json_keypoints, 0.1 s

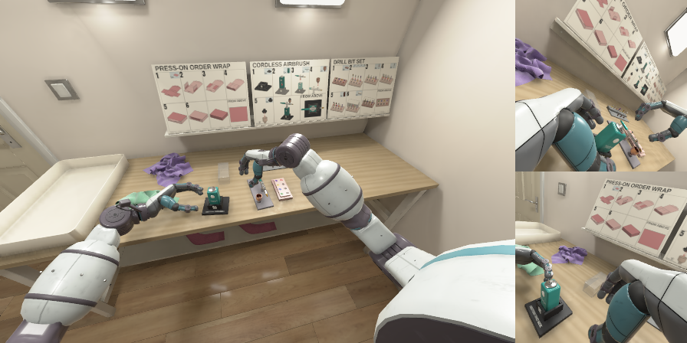R 684 -269 139, 15 29 -94, 99 0 16, 52, tips 22 22 153, 30 94 155, 6 95 155. L 725 -55 87, -44 -86 -26, -89 45 0, 70, tips 21 -13 153, 30 -103 154, 6 -104 154. Camera 207 -43 610, 67 -38 -64, -50 -87 0
{"right": {"points": [665.6, -304.5, 252.7, 648.2, -269.4, 133.6, 719.7, -269.4, 145.2], "thumb": [21.6, 21.5, 153.2], "index": [30.3, 94.1, 154.8], "middle": [5.9, 94.8, 154.8]}, "left": {"points": [778.0, 48.2, 117.6, 685.4, -34.8, 86.5, 765.5, -75.5, 86.9], "thumb": [21.5, -13.1, 153.2], "index": [29.7, -103.2, 154.5], "middle": [5.9, -103.5, 154.5]}}

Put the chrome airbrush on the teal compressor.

{"right": {"points": [670.8, -331.7, 254.9, 649.1, -308.9, 133.5, 716.1, -285.4, 147.6], "thumb": [21.5, 21.6, 153.2], "middle": [6.0, 95.0, 154.8]}, "left": {"points": [777.8, 48.8, 117.5, 685.4, -34.3, 86.3, 765.7, -75.0, 86.8], "thumb": [21.6, -13.0, 153.3], "index": [29.7, -103.4, 154.9], "middle": [5.9, -103.7, 154.5]}}
